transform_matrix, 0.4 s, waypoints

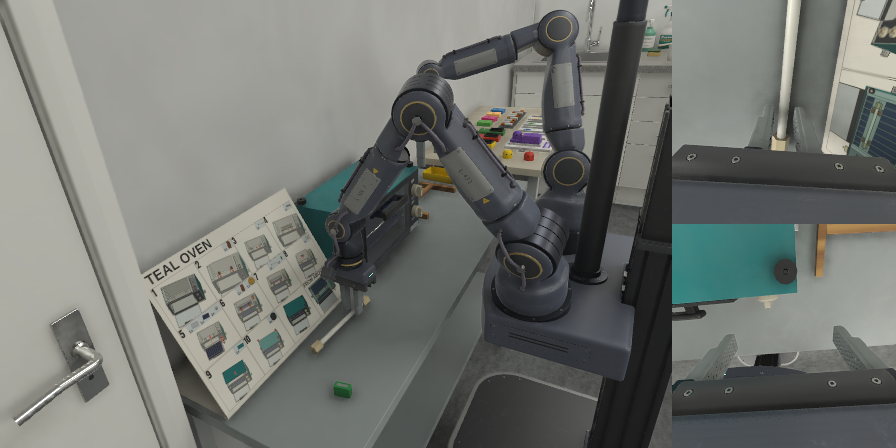R 413 -169 218, 0 0 -100, 0 -100 0, 110. L 424 283 -6, 0 0 -100, 100 -8 0, 22. Base. Camera -62 1040 667, 50 -74 -45, -85 -52 -9
right matrix: 1.000 -0.001 -0.003 0.413 -0.001 -1.000 0.000 -0.169 -0.003 0.000 -1.000 0.218; gripper: 0.110
left matrix: 0.080 0.997 0.002 0.424 0.997 -0.080 0.002 0.283 0.002 0.002 -1.000 -0.006; gripper: 0.022
base: 0.000 0.000 0.000

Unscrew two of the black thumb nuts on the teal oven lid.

right matrix: 1.000 -0.014 -0.005 0.416 -0.014 -1.000 0.000 -0.169 -0.005 0.000 -1.000 0.218; gripper: 0.070
left matrix: 0.211 0.978 0.002 0.427 0.978 -0.211 0.001 0.277 0.002 0.002 -1.000 0.046; gripper: 0.042
